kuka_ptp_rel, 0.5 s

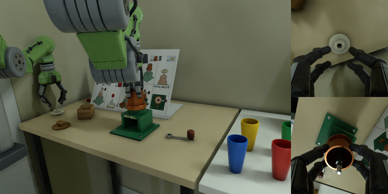R joints -21 -19 56 78 115 153 117, 425 -63 941, 0 0 -100, 94 34 0, 40, tips 19 -28 146, 18 28 146, -18 28 146, -18 -29 146. L joints 26 -6 41 66 45 -127 -13, 455 383 857, 0 0 -100, -85 52 0, 36, tips 18 26 147, 18 -26 147, -18 -26 147, -18 26 147. Torso joints 783. Base. Camera -251 -428 1160, 86 41 -30, 42 -91 -6

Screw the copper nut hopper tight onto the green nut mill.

R: PTP_REL {A1 0.08, A2 4.02, A3 -7.56, A4 5.50, A5 -5.53, A6 6.23, A7 44.54}
R: GRIP(24.8)
R: SET_thumb({thumb_x 0.0, thumb_y -11.3, thumb_z 4.1})
R: SET_index({index_x -0.5, index_y 15.1, index_z 7.2})
R: SET_middle({middle_x -0.5, middle_y 15.4, middle_z 7.5})
R: SET_ring({ring_x -0.5, ring_y -14.9, ring_z 7.5})
L: PTP_REL {A1 0.00, A2 0.04, A3 -0.07, A4 -0.05, A5 -0.06, A6 0.10, A7 -0.07}
